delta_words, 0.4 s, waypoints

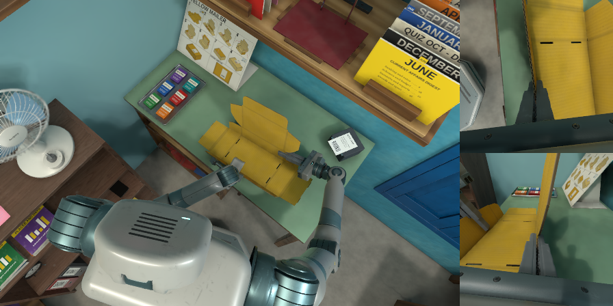R 234 1264 469, -76 35 54, 61 13 78, 3. L 34 1318 402, 15 92 36, 49 -39 78, 3. Base. Camera 1369, 0 94 35, 100 0 0

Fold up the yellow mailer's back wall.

R right 14 down 6 away 17 tipnear 14 cw 2 tipleft 12 open 27 L right 4 down 2 away 3 tipnear 2 ccw 1 tipleft 2 close 3 B500500500
